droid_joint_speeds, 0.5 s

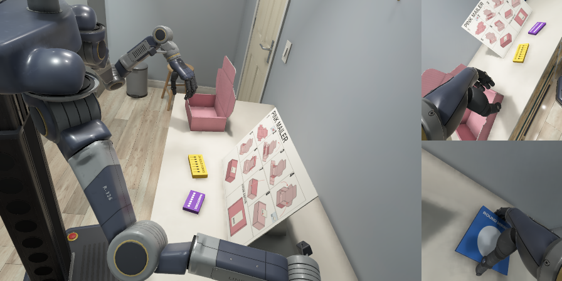R joints 57 57 -45 43 37 -53 0, 584 -590 9, 0 0 -100, 89 -46 0, 96, tips 15 -26 115, 21 116 119, 4 116 120, -13 115 117, -28 109 99. L joints 69 52 -52 112 75 -99 -21, 418 265 183, 0 0 -100, -71 71 0, 44, tips 15 -17 125, 21 -76 126, 4 -76 125, -13 -77 121, -27 -79 110. Torso joints 553. Base. Camera 187 -717 660, 31 76 -56, 95 -28 15

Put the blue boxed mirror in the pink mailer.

[0.00, 0.00, 0.00, 0.00, 0.00, 0.00, 0.00, 0.00, -0.001, 0.007, 0.001, -0.001, -0.004, 0.001, 0.000, -0.002, -0.001, 0.002, 0.004, -0.001, -0.001, -0.003, 0.002, 0.00, 0.00, 0.00, 0.00, 0.00, 0.00, 0.00, 0.54, 0.000, 0.000, 0.000, 0.000, 0.000, 0.000, 0.000, 0.000, 0.000, 0.000, 0.000, 0.000, 0.000, 0.000, 0.000, 0.000, 0.000, 0.000, 0.000]
